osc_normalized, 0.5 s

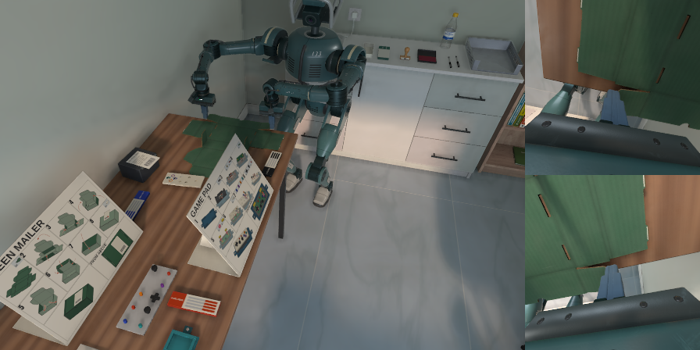R 480 -352 27, 1 -1 -100, 28 -96 1, 0. L 379 -22 26, -1 3 -100, 28 -96 -3, 0. Base. Camera 1617 729 1048, -61 -40 -68, -54 84 -1

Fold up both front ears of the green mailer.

[0.014, -0.044, 0.004, 0.000, 0.000, 0.000, 1.00, -0.014, 0.045, 0.003, 0.000, 0.000, 0.000, 1.00, 0.000, 0.000, 0.000]
